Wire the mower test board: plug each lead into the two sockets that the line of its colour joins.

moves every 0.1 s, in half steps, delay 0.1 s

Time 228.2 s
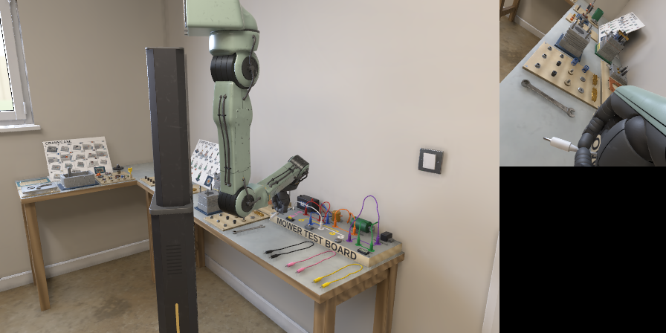C514 R537636613513599504463501593000t523546629i525562631m508554576r487552568e487595524

R601452474517504455500t504525484
R605460473516504453500
R607466472516504453500
R610474473516504453500
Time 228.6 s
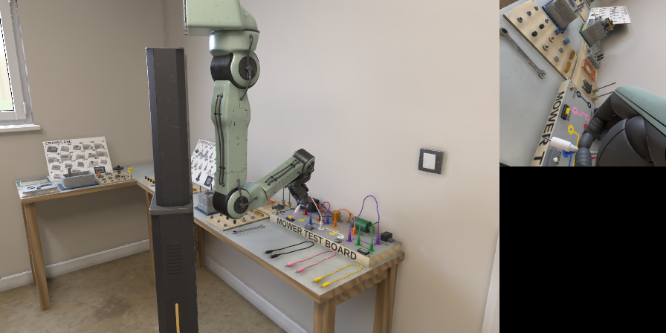C514 R561626608545588516466501594000t523547629i525562631m508554576r487552567e484595522

R610484473516504453500
R608496474518504452500
R604512474518504452500
R589530476515506456500
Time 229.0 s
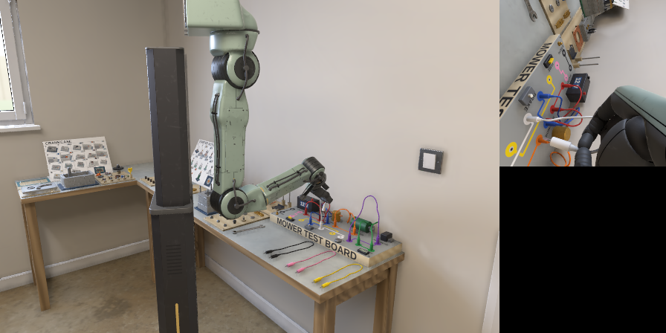C514 R586623603572565525468500595000t523547629i525562631m508554576r487552567e482594522

R567548483512506462500
R541564487508506471500
R516574492
R503572498500502496500
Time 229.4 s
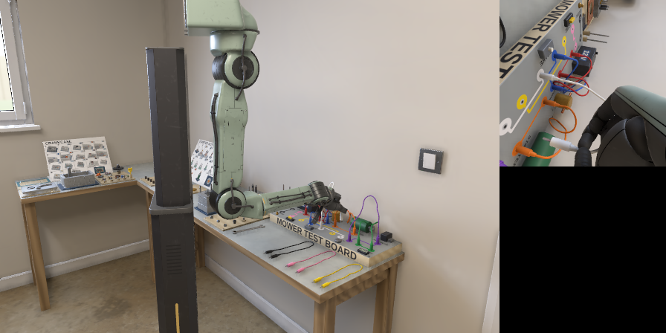C514 R596635600584547526471499596000t523547629i525562631m508554576r487552567e481594522

R500560500
R500542500
hold
R499504498
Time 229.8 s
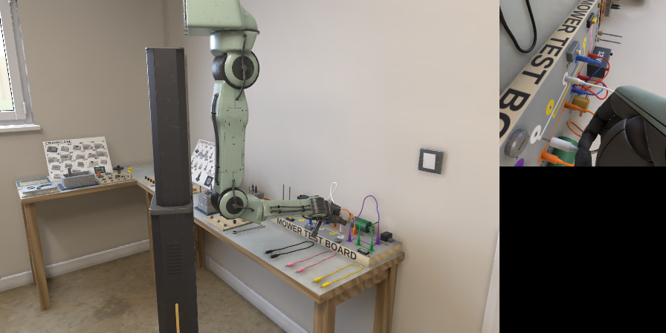C514 R597644600585547525472500596000t523547629i525562631m508554576r487552567e483594523

hold
hold
hold
hold
